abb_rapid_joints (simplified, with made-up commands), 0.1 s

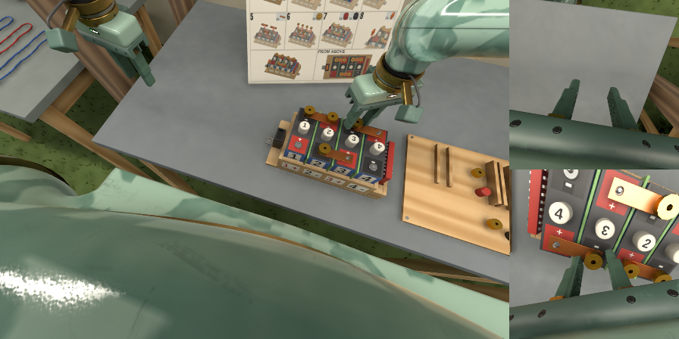R joints 110 28 -115 103 121 -83 64, 458 -115 112, 0 0 -100, -52 85 0, 34. L joints 91 80 -80 124 130 -115 74, 373 368 174, 0 0 -100, 13 99 0, 42. Torso joints 343. Base. Head 19 68. Camera 119 19 496, 36 12 -92, 32 -95 0
T_ROB_R: MoveAbsJ [109.6,27.8,-114.5,103.3,121.2,-82.7,63.9], v10, fine, tool0;
T_ROB_R: g_MoveTo 34.2;
T_ROB_L: MoveAbsJ [91.1,80.1,-80.2,123.7,129.8,-115.4,74.2], v10, fine, tool0;
T_ROB_L: g_MoveTo 42.4;
Set_torso [342.8];
Set_base [0.0,0.0,0.0];
Set_head [18.9,67.5];

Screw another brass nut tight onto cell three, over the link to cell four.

T_ROB_R: MoveAbsJ [105.8,29.0,-109.7,103.1,120.2,-87.4,38.1], v200, fine, tool0;
